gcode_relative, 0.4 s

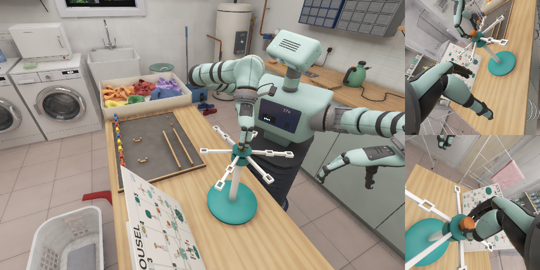R 523 42 296, 0 -1 -100, 86 51 -1, 24, tips 12 21 104, 18 57 105, 4 57 105. L 502 294 309, 1 1 -100, -47 88 0, 81, tips 13 10 103, 18 -89 104, 3 -90 105. Base. Camera 935 231 647, -61 -51 -60, -66 75 2

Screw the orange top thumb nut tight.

T1 G91 G1 X1.4 Y0.2 Z-0.2 A-0.1 B-0.1 C-47.7 S8.7
T2 G91 G1 X-0.1 Y0.5 Z-0.1
